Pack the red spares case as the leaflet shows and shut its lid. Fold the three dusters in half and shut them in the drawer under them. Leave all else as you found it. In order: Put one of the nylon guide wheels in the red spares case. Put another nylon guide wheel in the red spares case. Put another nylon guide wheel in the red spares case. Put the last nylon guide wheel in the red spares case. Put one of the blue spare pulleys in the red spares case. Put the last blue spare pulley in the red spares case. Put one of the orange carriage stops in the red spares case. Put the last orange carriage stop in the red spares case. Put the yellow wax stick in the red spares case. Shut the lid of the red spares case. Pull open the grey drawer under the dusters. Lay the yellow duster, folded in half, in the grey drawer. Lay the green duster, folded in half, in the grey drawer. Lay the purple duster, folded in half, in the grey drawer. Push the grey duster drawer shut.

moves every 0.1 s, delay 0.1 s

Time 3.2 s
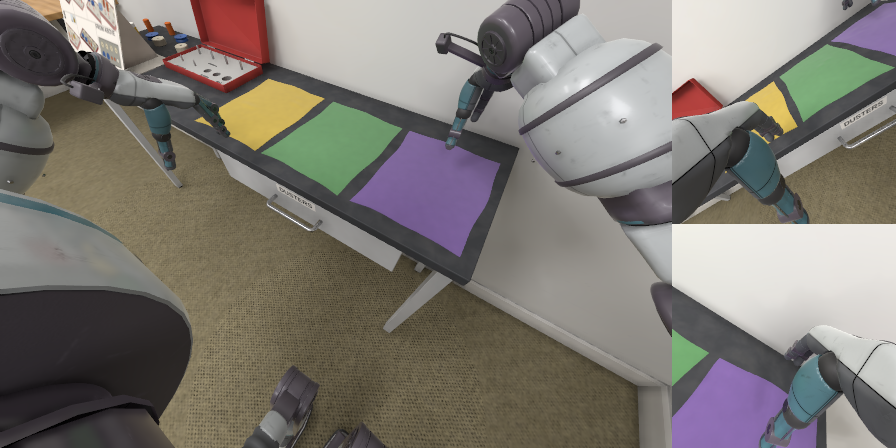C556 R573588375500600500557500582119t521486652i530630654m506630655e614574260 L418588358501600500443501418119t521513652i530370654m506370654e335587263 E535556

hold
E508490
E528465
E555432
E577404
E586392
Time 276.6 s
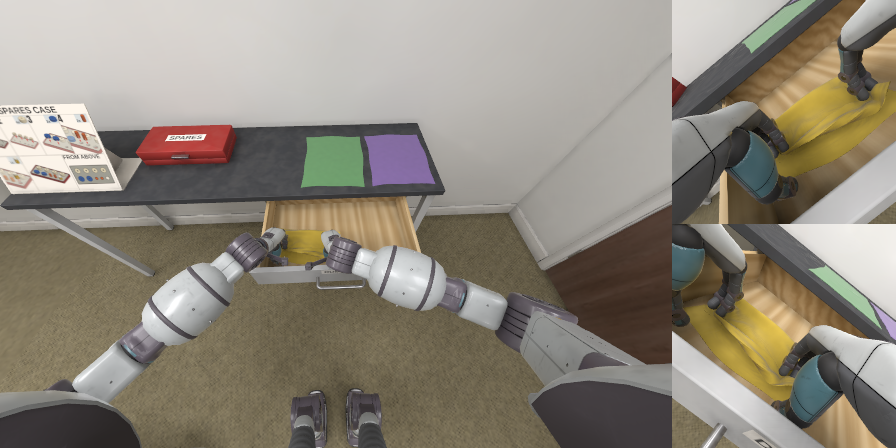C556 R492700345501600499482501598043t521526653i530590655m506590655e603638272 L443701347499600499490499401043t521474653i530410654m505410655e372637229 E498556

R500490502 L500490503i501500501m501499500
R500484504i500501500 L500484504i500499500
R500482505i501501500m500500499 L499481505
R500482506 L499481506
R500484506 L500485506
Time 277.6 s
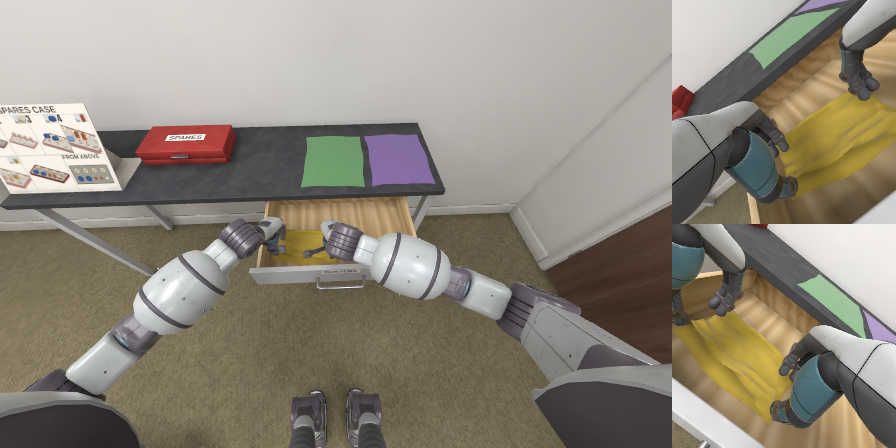C556 R492689348501600498482502598044t521526653i530590655m506590654e604634276 L443690350499600498490498401044t521474653i530410654m506409655e371635234 E498556

R500500503t500498500i500502500m500502500 L501501502t500502500i500498500m499498499
R500501507500501500500 L502501506
R500501511 L503501510
R500502514500502500500 L504502513500501499500
R500502518500502500500 L504502516
R500503520500502500500 L504502518
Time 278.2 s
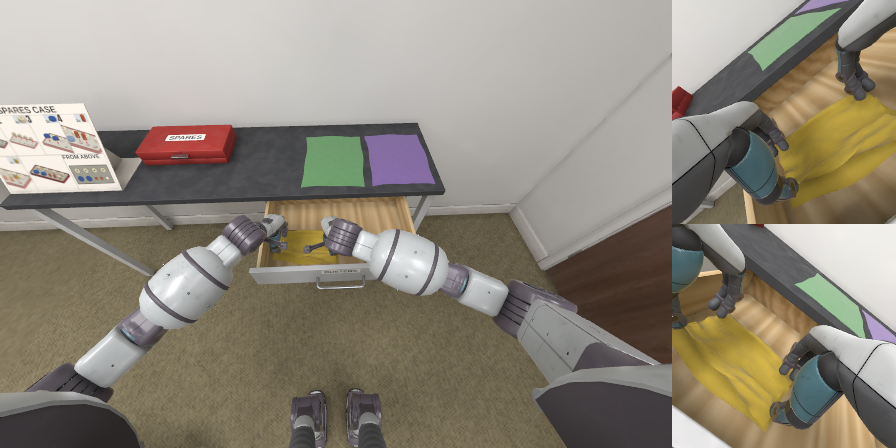C556 R492689353501600498485502599048t521524653i530592655m506592654e601634278 L445690355500600498489498401048t521476653i530408654m505408654e374636238 E498556

R500503521501503500500 L504503519
R501505519501503500500 L505505518501501500500
R500509515e495500505 L504511513
R500514510500501500500e496500503 L502515508
R500516505e497502499 L502516504
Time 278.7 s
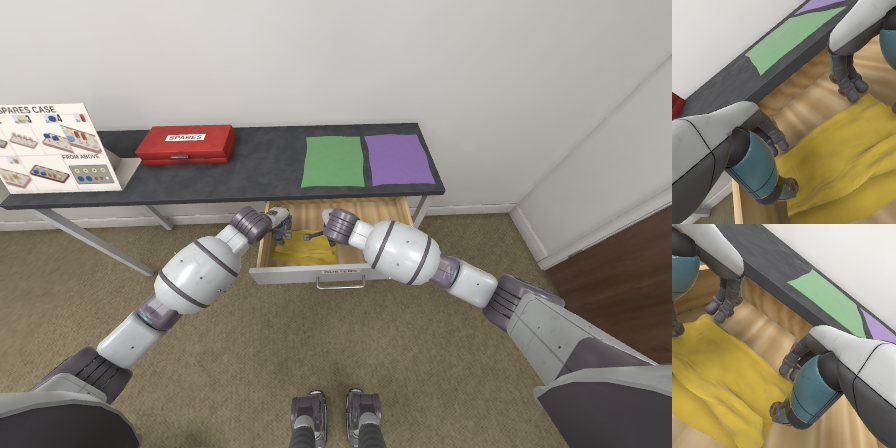C556 R492692363501600498488502599048t521524653i530592655m506592654e597635281 L447694364500600499488498401048t521476653i530408654m505407654e378638244 E498556

R500515502e498503497 L500514502
R500513500 L500511500
R500508500 L500508500
R500504500 L500504500
hold
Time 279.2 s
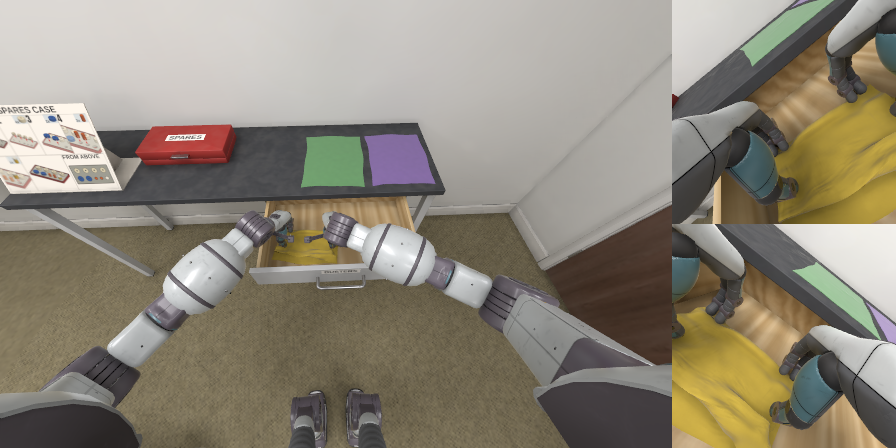C556 R492699364501600498489502599048t521524653i530592655m506592654e596636280 L447700365500600499488499401048t521476653i530408654m505407654e380640243 E498556

hold
hold
R500501500 L500501500
R500502500 L500503500
R500503500 L501504500
R500504500 L501504500
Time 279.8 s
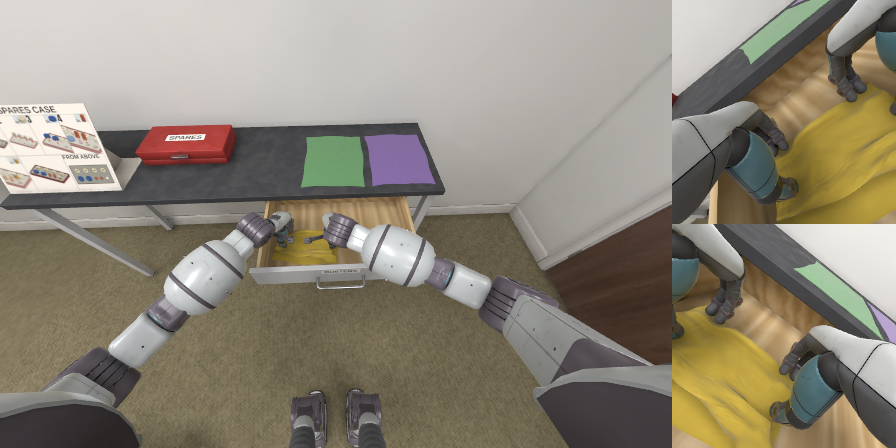C556 R492700364501600498489502599048t521524653i530592655m506592654e596636280 L447701364500600499488499401048t521476653i530408654m505407654e380640243 E498556

R500504500 L500504500
R500504500 L500505500
R500504500i500501500 Lm500500501
R500504500
hold
Ri500502500 Lm501500501
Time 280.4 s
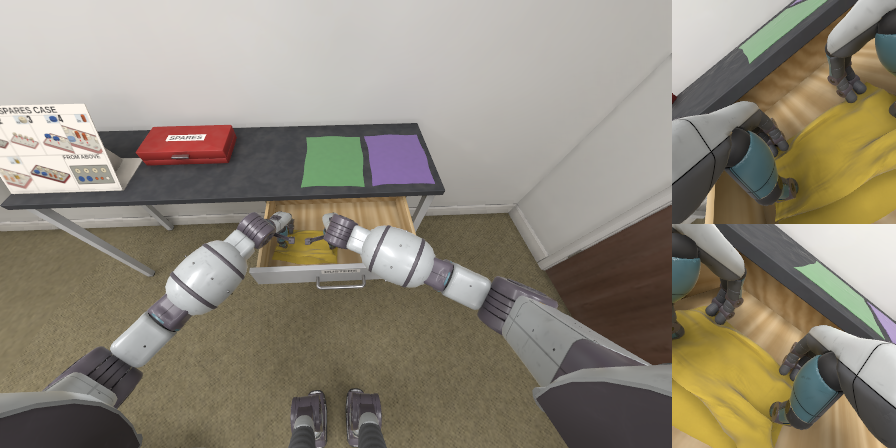C556 R492701364500600499489501599048t521524653i530591654m506592654e596636280 L447701365500600499488499401048t521476653i530408654m506408654e381640244 E498556

hold
Rt500503500i500498500m500497500 Lt500497500i500503500m500503500
Rt500505500i500496500m500496500 Lt500495500i500504500m500505500
Li500504500
Rt500504500i500496500m500496500 L499504500t501495500i500504500m500505500
Rt500504500i500496500m500496500 Lt501495500i500504500m500505500
Li500504500
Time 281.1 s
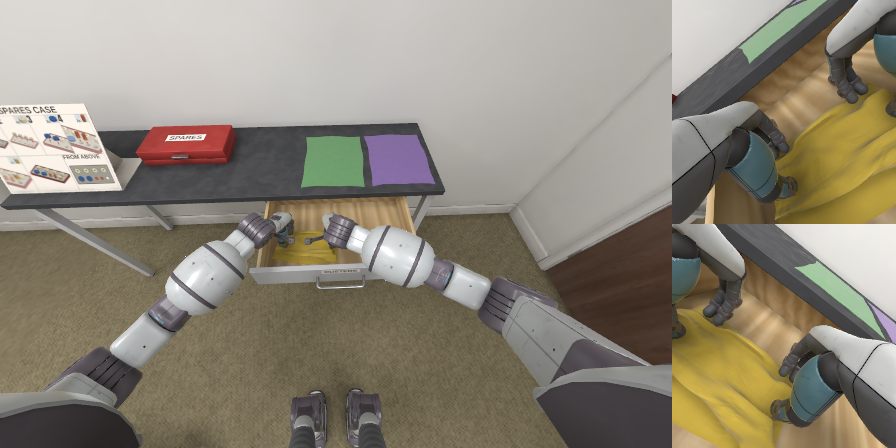C556 R492700364500600499489501599038t521528653i530587654m506586654e596636280 L447701365500600499488499401038t521473653i530414654m506415654e381640244 E498556

Rt500504500i500496500m500496500 Lt500495500i500504500m500504500
R501503500500500500500t500504500m500496500 Lt500495500i500504500m500504500
Rt500504500i500496500 Lt500494500i500504500m500504500
R500504500t500505500m500496501 Lt501494500i500504500m500504500
Rt500505500i500496501m500496501 Lt501493499i500504500m500504500
